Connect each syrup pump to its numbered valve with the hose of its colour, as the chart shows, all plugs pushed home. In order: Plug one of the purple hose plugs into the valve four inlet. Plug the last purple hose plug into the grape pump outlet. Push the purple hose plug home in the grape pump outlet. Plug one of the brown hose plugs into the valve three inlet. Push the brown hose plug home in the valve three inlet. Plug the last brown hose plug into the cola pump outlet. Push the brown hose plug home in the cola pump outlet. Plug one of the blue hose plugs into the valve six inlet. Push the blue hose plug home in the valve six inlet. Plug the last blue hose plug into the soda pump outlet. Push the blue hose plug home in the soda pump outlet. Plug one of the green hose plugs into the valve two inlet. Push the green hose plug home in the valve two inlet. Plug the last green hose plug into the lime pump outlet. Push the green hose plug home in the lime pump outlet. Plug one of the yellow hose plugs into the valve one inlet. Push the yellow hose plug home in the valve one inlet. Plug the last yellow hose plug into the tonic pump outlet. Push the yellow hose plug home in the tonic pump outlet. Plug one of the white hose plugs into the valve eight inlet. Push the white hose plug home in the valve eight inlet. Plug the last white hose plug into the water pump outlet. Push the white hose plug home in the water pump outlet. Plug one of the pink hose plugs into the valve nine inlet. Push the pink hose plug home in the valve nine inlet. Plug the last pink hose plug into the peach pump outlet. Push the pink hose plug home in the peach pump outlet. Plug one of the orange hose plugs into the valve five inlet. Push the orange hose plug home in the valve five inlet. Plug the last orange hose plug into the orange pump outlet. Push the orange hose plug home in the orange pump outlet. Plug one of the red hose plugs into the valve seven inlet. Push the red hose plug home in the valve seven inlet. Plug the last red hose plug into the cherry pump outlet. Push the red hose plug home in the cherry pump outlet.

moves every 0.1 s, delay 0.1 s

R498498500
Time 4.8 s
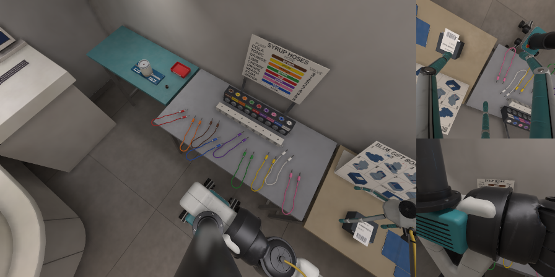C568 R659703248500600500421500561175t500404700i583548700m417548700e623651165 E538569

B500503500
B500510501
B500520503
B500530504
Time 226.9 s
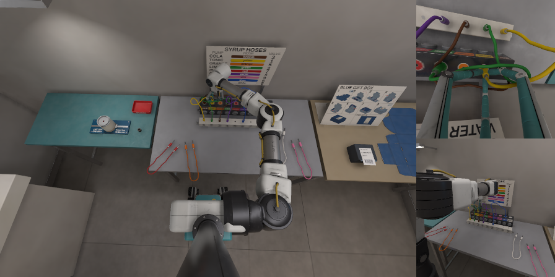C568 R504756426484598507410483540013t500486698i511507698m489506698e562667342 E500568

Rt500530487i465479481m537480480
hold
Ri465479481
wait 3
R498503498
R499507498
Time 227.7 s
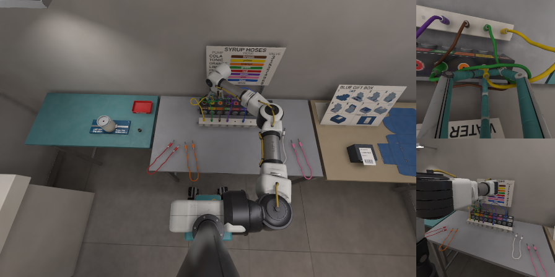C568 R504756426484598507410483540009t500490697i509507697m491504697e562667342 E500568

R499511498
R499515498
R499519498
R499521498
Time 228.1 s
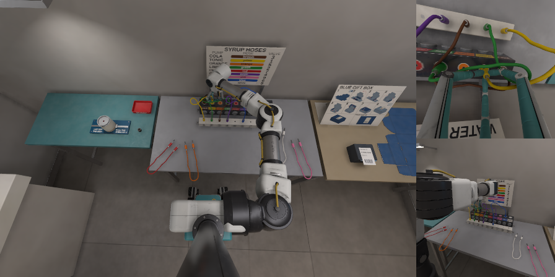C568 R504757427484598508410482540008t500490696i509508697m491504697e561668343 E500568

R499520497
hold
hold
hold
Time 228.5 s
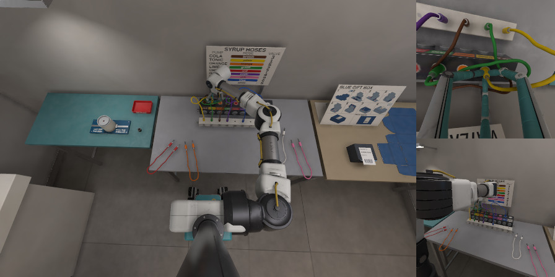C568 R504760427484598508410482540008t500490696i508508697m490504697e561670343 E500568

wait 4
R498505498
R498501498t500517493i476483487m526486487
R498499498t500496500i498496498m503499498
R498498497t500481503i516506502m485510502
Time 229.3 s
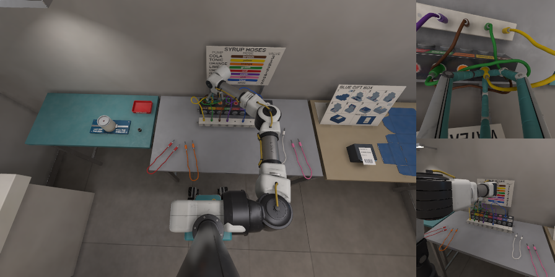C568 R504760427484598508410482540009t500490696i509508697m490504697e561670343 E500568

R499496497t500479503i520509502m482513502
R500492497t500480503i521511503m481513503
R502484498t500488501i514507501m487508501e504490501
R503476498t500493500i509504500m491505500
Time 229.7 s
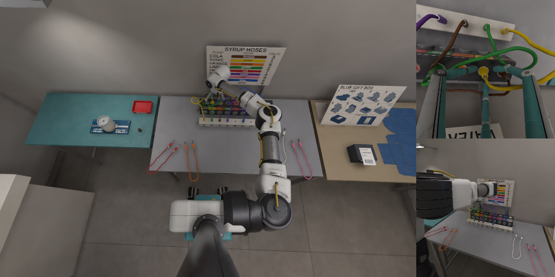C568 R504759426484598508410483540049t500468700i527516699m474516699e562669342 E500568

R503465498t500500499i501500499m499500499
R502455497t500518496i479488495m520487495
R503442497t500533491i460477487m538477487
R502432496t500540485i452472477m546473477e511466499
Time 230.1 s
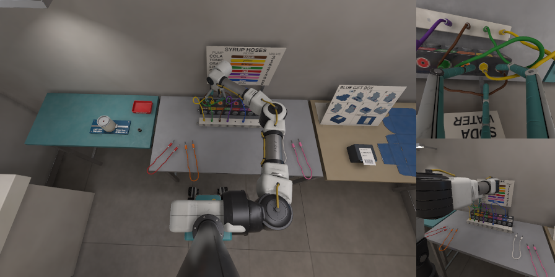C568 R505749425484598508410483540047t500469698i526515698m476514698e566663342 E500568

R502424494t500485505i517510506m481511506e509461500
R503419493500499500500t500476508e509460498
R504417492m477515508e506458497
R506418489501497499500
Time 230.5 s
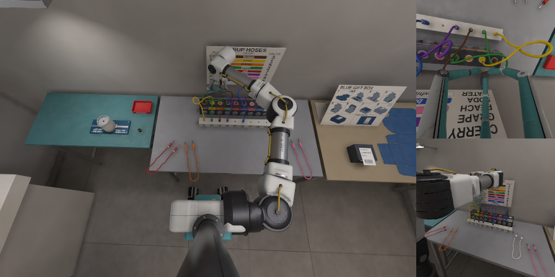C568 R506726424484598508410482540035t500474699i520511698m480511698e570652341 E500568

R513426477504494497500
R519437462507489496500
R529461445509486494500
R534484433510483493500e570492466
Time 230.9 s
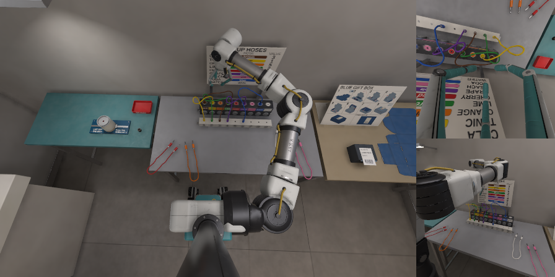C568 R510700418486598511408483534051t500468700i528516700m473516699e579638338 E500568

R536502426511481491500e572500460
R536511424512479490500e567503457
R536514424512478488500
R537517427512477487500
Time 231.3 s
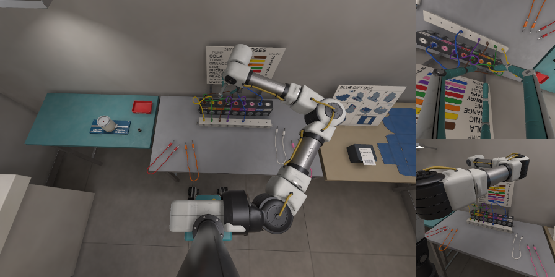C568 R524699394492597524401490509051t500468700i528516700m473516699e607637322 E500568

R542522438512476485500
R549530454512476483500
R556539478512476482500
R561547498512476481500
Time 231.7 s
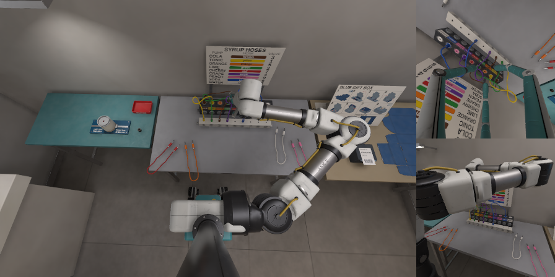C568 R539706377500593538402508481051t500468700i528516700m473516699e623644307 E500568

R565552511512476480500e531530452
R567555515511476478500
R567556511511477477500
R567556503511478477500
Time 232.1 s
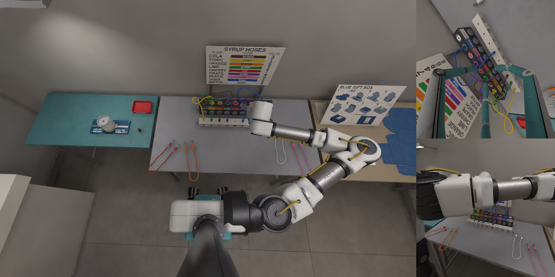C568 R559721380507587549413530461051t500468700i528516700m473516699e630651296 E500568

R565555493510480477500
R563552485509481477500
R560549480508482477500
R559546479508483477500
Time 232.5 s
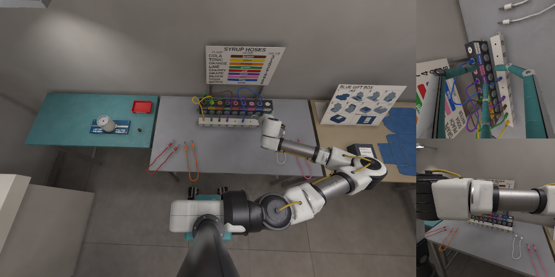C568 R584741380517576562439558446051t500468700i528516700m473516699e638660276 E500568

R558546482507485478500
R557547487506487480500
R551549494505489482500
R544551500504491485500
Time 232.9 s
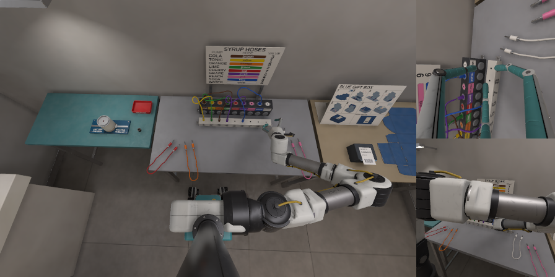C568 R602754377522567570461572443051t500468700i528516700m473516699e640662268 E500568

R531550503503493488500
R519546505502495492500
R509537505
R503528504
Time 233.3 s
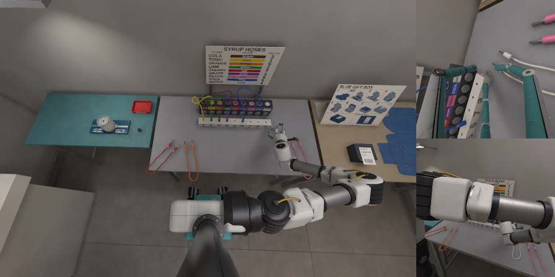C568 R614771377526561575478579443051t500468700i528516700m473516699e638667270 E500568

R501516502
R499507501
hold
hold
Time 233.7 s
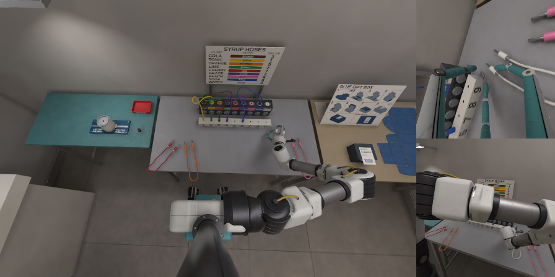C568 R616778379526560576480580443051t500468700i528516700m473516699e636671274 E500568

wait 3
R499498500
R499497500
hold
hold
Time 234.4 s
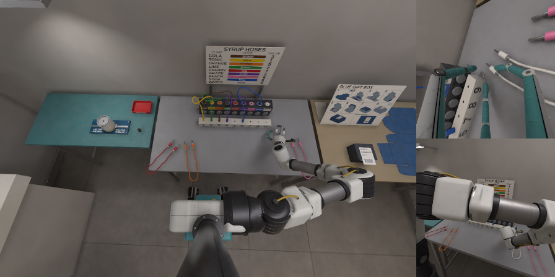C568 R615778379526560575480580443051t500468700i528516700m473516699e636671274 E500568

hold
R505507504498498500500t500503500i497498500m502499500
R510516508496497501500t500505500i495497500m504498500
R511521508496497501500t500505500i495497500m504498500
R508521506497498501500t500505500i495497500m504498500
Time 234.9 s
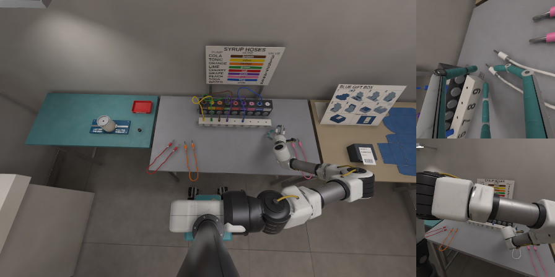C568 R617782381524562574481578441043t500472700i524514700m476514699e636672276 E500568

R503517502t500505500i495497500m504497500
R500512500499499500500t500505500i495497500m504497500
R499507499t500505500i495497500m504498500
R499503499t500505500i495497500m504498500
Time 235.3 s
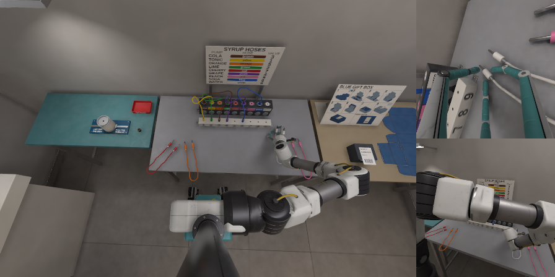C568 R619787382522564574481577439031t500478700i519510700m480511699e635674278 E500568

R499502499t500505500i495498500m504499500
R499502499t500505500i495499500m504500501
Rt500505500i495499500m504500501
Rt500505500i495499500m504500501
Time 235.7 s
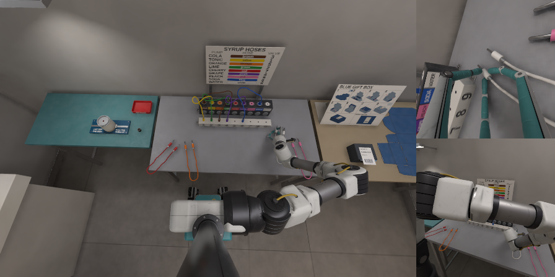C568 R619789382522564573481577439016t500486700i512505699m485505699e635674278 E500568

Rt500505500i500502500m501503500
Rt500503499i496499499m505501499
Rt500508497i489495496m512496496
Rt500512494i482491492m518492493
R499500499t500514494i481491491m520491492
Rt500512495i481491492
R499498498
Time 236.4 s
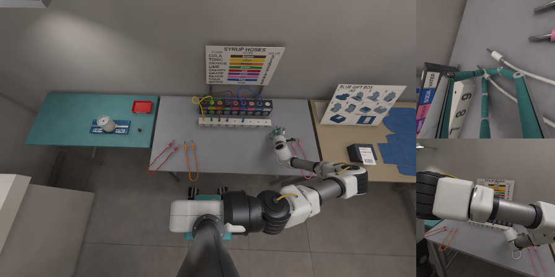C568 R619789382522564574481577439009t500491698i510504699m487504699e635674278 E500568

R499496499i481492493
R499490499e502492498
R499483499
R499475499500502503500t500508498i480491491m520492492
R500471499500504509500
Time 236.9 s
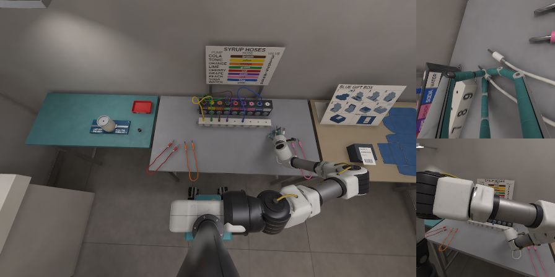C568 R619786382522564573481577439008t500493697i510504699m487504699e636672277 E500568

R498466499500508517500
R496465498499512524500
R492465498498515530500i479492491m521493492
R488469496497518533500
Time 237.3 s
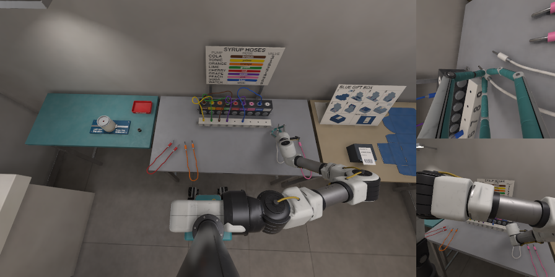C568 R619778381517568571465572440008t500493698i510504699m487504699e638667271 E500568

R485472495496519534500
R482476495495521534500
R481480494494521534500
R480483494492522534500t500507498i479493491m521493492
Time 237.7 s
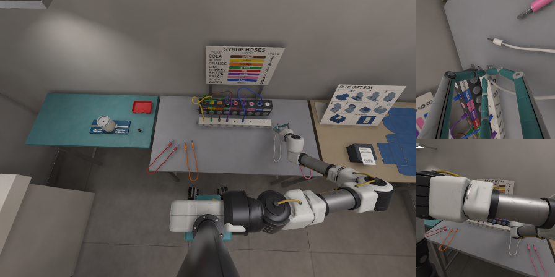C568 R614769380505575566429549449008t500493697i510504699m487505699e640662264 E500568

R479486493490523533500
R479487494489523532500
R478489494487523531500
R477490495486524530500
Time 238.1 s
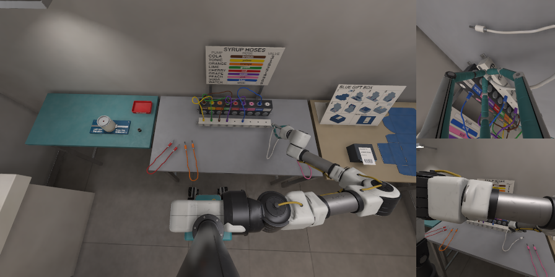C568 R607765378491580559406512469008t500493698i510504699m488505699e641660261 E500568

R476491497485524529500t500506498i478494491m521493492
R475492500483524528500
R475493506482524527500
R475495512481525526500e495498530
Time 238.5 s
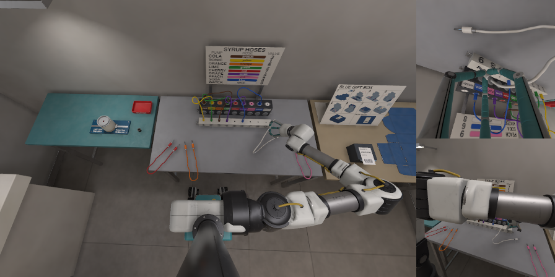C568 R599762377477584550403476497008t500493698i510504699m488505699e640659263 E500568

R478498518480525525500e493497535
R481500524479524523500i477495491m521494492
R485502529481521520500
R487504531484517516500
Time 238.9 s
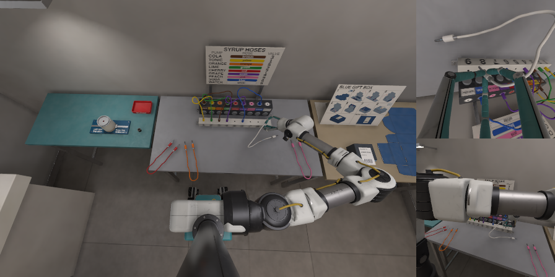C568 R591762381465585539418452531008t500493698i510504699m488505699e638658274 E500568

R489505530489511511500
R490504526
R493503518t500505499i477495490
R495500510500501500500
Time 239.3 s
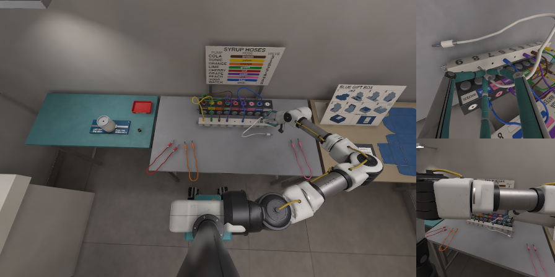C568 R587764391458585532432447550008t500493698i510505699m488505699e633659287 E500568

hold
Ri476495490
Rt500504499
hold
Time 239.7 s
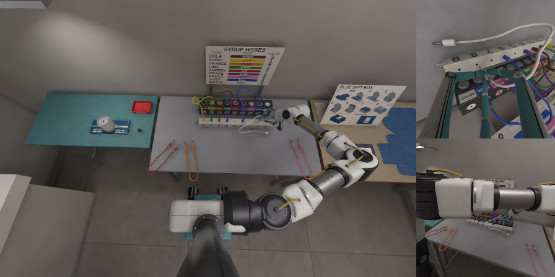C568 R586764394458585532432447551008t500493698i510505699m488505699e632660289 E500568

hold
hold
R499499498
hold
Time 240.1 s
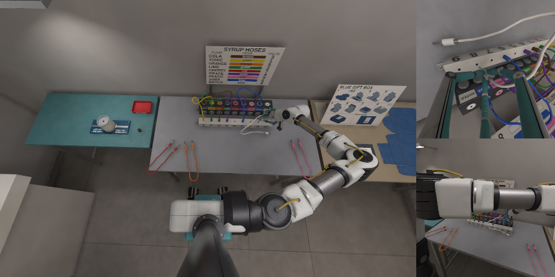C568 R586764394458585532432447551008t500493698i510505699m488505699e632660289 E500568

R499499498m522494492
hold
hold
R500502499498500501500
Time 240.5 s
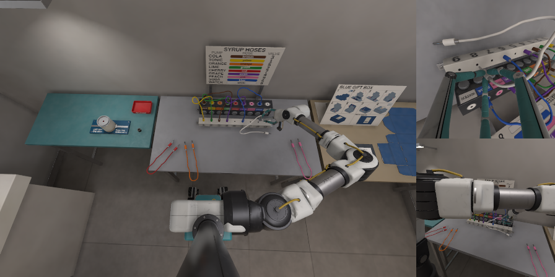C568 R586765394458585532432447551008t500493698i510505699m488505699e632660289 E500568

R501505501497500502500
R501508502496500502500
R500508503496500502500
R499507502
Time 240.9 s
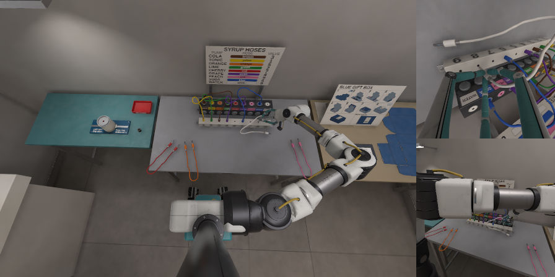C568 R587767394456585529433447553008t500493698i510505699m488505699e631661292 E500568

R499506500498500501500
R499507498m522495492
R498506498
hold
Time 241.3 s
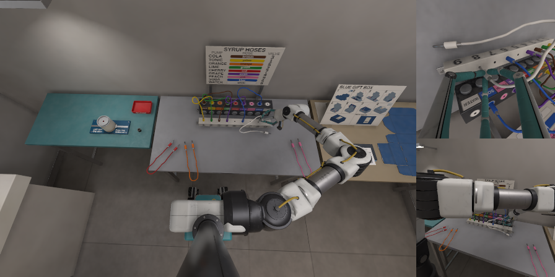C568 R587769394455585528434448554008t500493698i510505699m488506699e630662294 E500568

hold
hold
hold
hold
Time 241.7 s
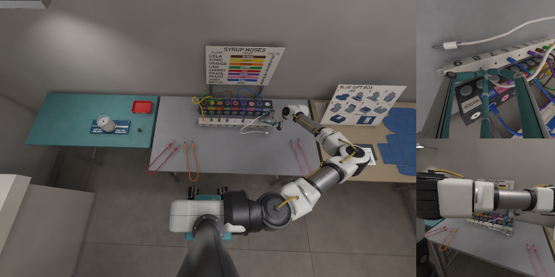C568 R587770394455585528434448554008t500493698i510505699m488506699e630663294 E500568

hold
R499502499t500506498i471492487m527491489
R500505499t500508497i469492485m529490487e497502505
R500508499e496504507
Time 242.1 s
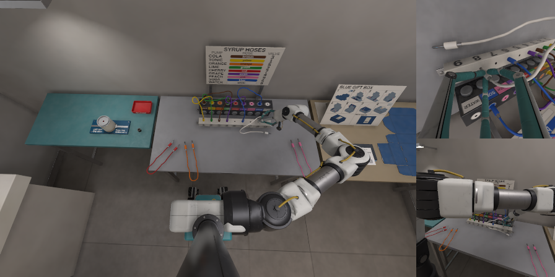C568 R587771395455585528434448554008t500493698i510505699m488506699e630663294 E500568

R500509499i470493486m528491488e496504506
hold
R499506498t500506498
hold
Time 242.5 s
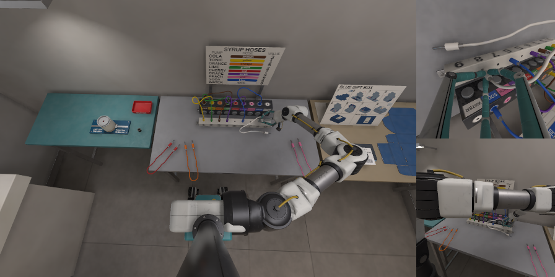C568 R588773395455585528434447554007t500495697i509506699m488507699e629664296 E500568

Rt500505499
hold
hold
hold
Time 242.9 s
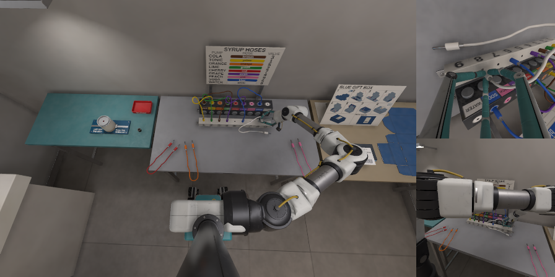C568 R588773395455585528434447554008t500495698i509506699m488507699e629664296 E500568

Ri469492486
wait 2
R498500498t500503499i479493491m521493492
R498499498499500499500t500501500i493498498m506498498
R496498499497500493500t500499500i500501500m499500500
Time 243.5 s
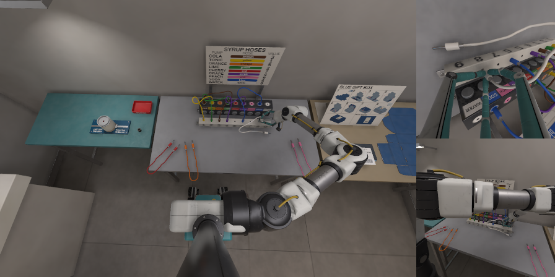C568 R588773395455585528434447554008t500494698i510506699m488507699e629664296 E500568

R493497501494499487500t500499500i501501500m499500500
R491495503491499483500t500498500i501501500m499500500
R490494504490499481500t500497500i501501500m499501500
R490494504490500480500t500491501i504503500m496503500
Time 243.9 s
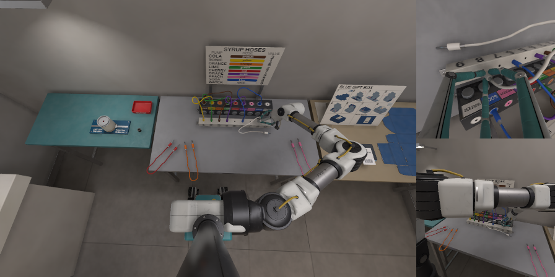C568 R587773395464591522429458556012t500493698i512507699m485507699e627661299 E500568

R491494504491500481500t500489501i504502500m495504500
R494495502493500486500t500490501m497502500e483492523
R497496501t500497500m501500500e489493514
Rm503499500e495496506
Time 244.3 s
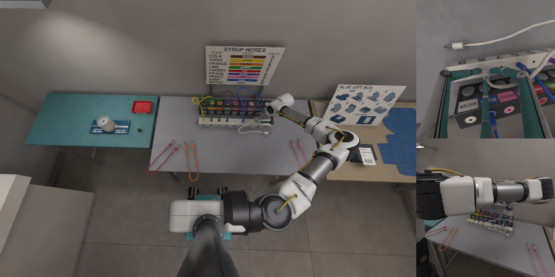C568 R586772395485598511422481559028t500480699i516510700m481511699e620657309 E500568

Rt500501500
Rm501499500
hold
hold
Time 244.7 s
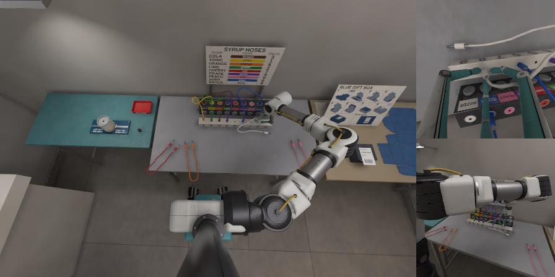C568 R586772395486598511422482559025t500481699i516510700m484510699e620656310 E500568

hold
hold
R499499500t500502500i498498500m502499500
Rt500504500i496497500m504498500
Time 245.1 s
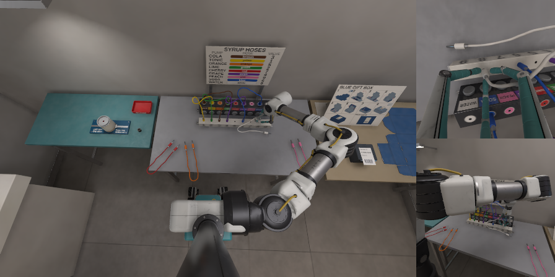C568 R586772395486598511422482559025t500481699i516510700m484509699e620656310 E500568

Ri496497500
Rt500504500i495497500m504498500
Rt500504500i495498500m504498500
Rt500504500i499500499m504498500
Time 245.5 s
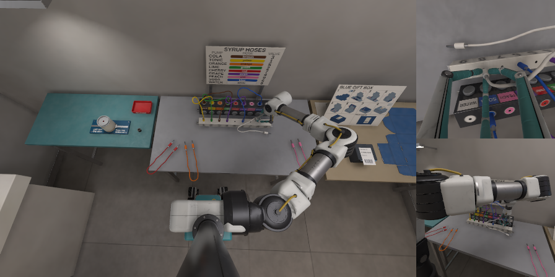C568 R586772396486598511422482559015t500486699i511506700m488507699e620657310 E500568

R499502499t500500501i498499499m501499500
R499507499t500512496i483490493m516491494
R499510498t500522491i471483486m527484486
R500513498t500524489i468481484m530482484
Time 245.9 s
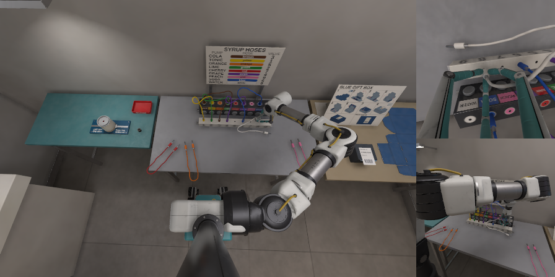C568 R586773396486598511422482559010t500489699i509506699m490506699e620657310 E500568

R500515498t500526488i465479481m533480482
R500517498t500528487i462476478m536477479
R500516498t500529487i461475477m538476478
hold
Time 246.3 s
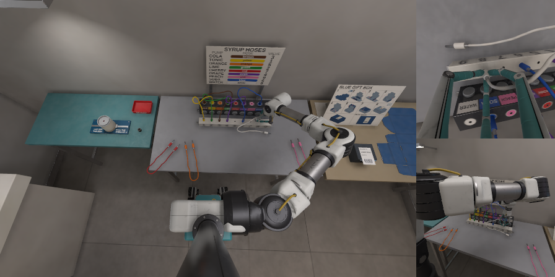C568 R587776397486598511422482559009t500490697i508507699m491507698e619659312 E500568

hold
hold
R499506498
hold
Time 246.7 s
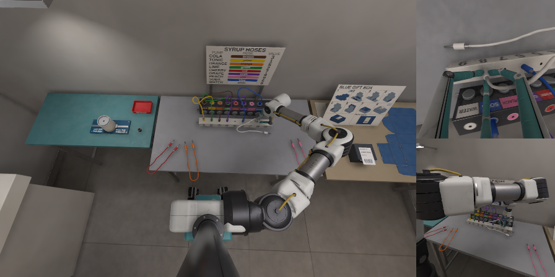C568 R587777397486598511422482559008t500490697i508507699m492507698e619659312 E500568

hold
hold
R499503498t500528488i462476478m536477479
R499500497t500515493i476484487m523484487
R499498497t500493500i502498498m498499498
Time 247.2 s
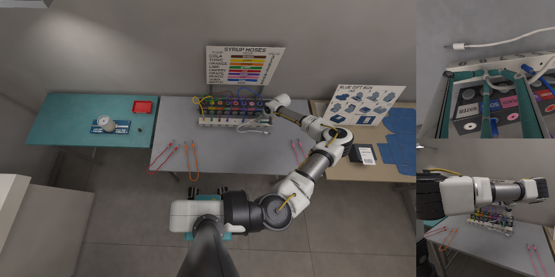C568 R587777397486598511422482559009t500490697i508507699m491507698e619659312 E500568

R499497497t500479502i518508501m483508501
R499495497t500478503i521510502m481510502
R499490498i518509502m483509502
R499484498t500497500i505503500m494503500
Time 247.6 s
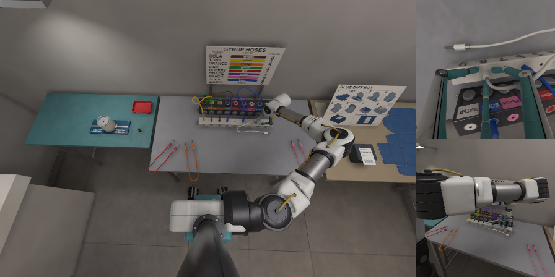C568 R586776395486598511422482559048t500469699i526515700m474515700e620659310 E500568

R501478498m499500500
R503469496t500501500m502499500
R505460494500500499500e510483488
R507450492501500496500
